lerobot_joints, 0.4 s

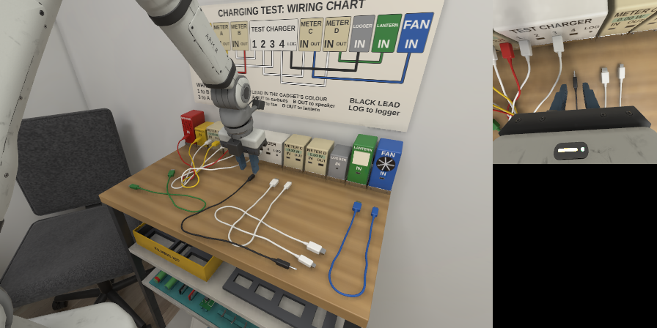R joints 42 31 109 -1 25 4, 479 -376 46, 18 -18 -97, -70 -71 0, 30. Torso joints 426. Base. Camera -108 -260 398, 85 -16 -50, -21 -98 -5
{"j1.pos": 41.7, "j2.pos": 30.9, "j3.pos": 108.8, "j4.pos": -1.3, "j5.pos": 25.5, "j6.pos": 4.0, "grip.pos": 27, "t1.pos": 425.8, "forward.pos": 0.0, "left.pos": 0.0, "turn_left.pos": 0.0}

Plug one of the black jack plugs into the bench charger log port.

{"j1.pos": 41.7, "j2.pos": 33.6, "j3.pos": 109.4, "j4.pos": -1.7, "j5.pos": 22.2, "j6.pos": 4.7, "grip.pos": 27, "t1.pos": 425.9, "forward.pos": 0.0, "left.pos": -0.1, "turn_left.pos": 0.0}
